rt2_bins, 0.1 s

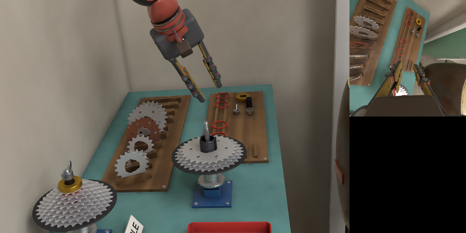R 466 -104 183, -32 -32 -89, -90 -20 39, 35. Base. Camera 446 867 577, 9 -90 -43, -99 -4 -12

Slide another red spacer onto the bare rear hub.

0 127 125 116 135 118 119 152 128 128 128
